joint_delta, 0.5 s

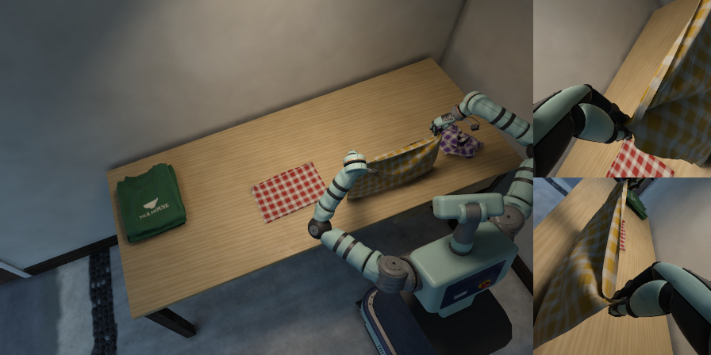R joints 102 84 -63 92 147 -86 -5, 550 -252 1059, 2 -1 -100, 44 90 0, 0, tips 13 36 105, 18 41 105, 4 39 105. L joints 82 46 -15 107 116 -138 83, 549 145 1076, 4 -2 -100, -91 42 -5, 0, tips 7 -37 104, 18 -38 104, 2 -42 107. Torso joints 152. Base. Camera -117 658 2394, 50 -12 -86, -38 -92 -9

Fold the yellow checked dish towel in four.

R521426487378497464470500t504534482i496478488m501489493 L517441527398422503406500t510468483i496519489m502515491 T499 B500500500
